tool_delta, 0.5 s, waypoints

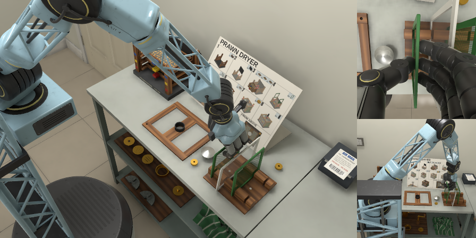R 173 915 713, 23 96 15, 66 -4 -75, 0, tips 0 -12 175, 30 10 178, 0 10 177, -30 10 178. Camera 1066, 0 74 67, 100 0 0

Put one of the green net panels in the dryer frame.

R515497452500500500501t500526486i500487495m500486494r500486494
